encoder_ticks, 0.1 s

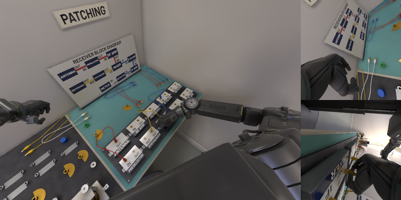R joints 13 69 -47 109 134 -41 -160, 389 -182 896, 62 53 -57, -62 78 6, 0, tips 14 32 89, 15 49 91, 5 38 53, -8 36 47, -18 35 43. L joints 101 73 -106 122 58 -59 40, 499 292 1054, 5 17 -98, -97 26 0, 12, tips 14 -22 90, 14 -57 91, 5 -36 63, -8 -33 56, -18 -32 50. Torso joints 788. Base. Head -22 51. Camera 123 -27 1453, 58 -23 -78, -37 -93 0
2194,2831,1509,3293,3571,1581,229,0,14,32,89,15,49,91,5,38,53,-8,36,47,-18,35,43,3199,2882,840,3437,2713,1374,2506,12,14,-22,90,14,-57,91,5,-36,63,-8,-33,56,-18,-32,50,788,0,0,2048,1802,2629

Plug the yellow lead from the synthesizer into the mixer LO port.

2177,2816,1527,3271,3568,1563,223,1,20,59,68,23,20,64,5,38,52,-9,35,47,-18,35,43,3200,2879,840,3436,2714,1373,2507,12,14,-21,90,14,-57,91,5,-37,63,-8,-34,55,-17,-32,50,788,0,0,2048,1802,2629
